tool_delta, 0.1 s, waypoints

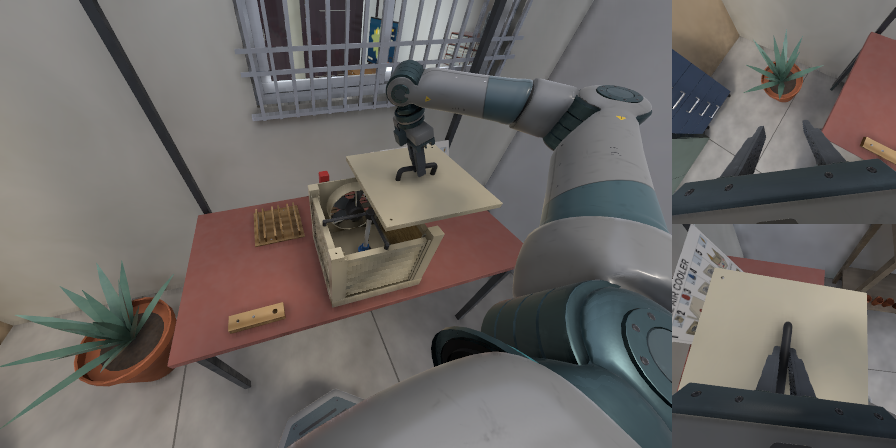R 254 378 595, 39 91 11, 26 1 -97, 16. L -619 403 52, -34 91 26, 61 0 80, 69. Base. Camera 777, 0 72 69, 100 0 0

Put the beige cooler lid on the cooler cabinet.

R415504485501500498484 L500499500501500500500 B500500500
